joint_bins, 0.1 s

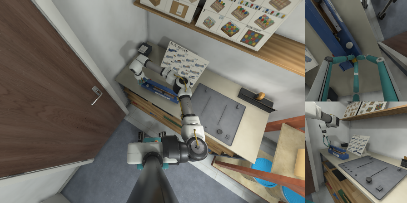R joints 82 4 -87 59 -109 87 146, 633 79 109, 15 -9 -98, 3 100 -9, 9, tips 0 -12 199, 7 4 198, -11 7 199. Torso joints 400. Base. Camera 48 -5 1099, 36 -1 -93, -3 -100 0

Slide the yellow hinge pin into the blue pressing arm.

128 128 128 128 128 128 128 0 128 128 128 128 128 128 128 128 128 128 128 128 128
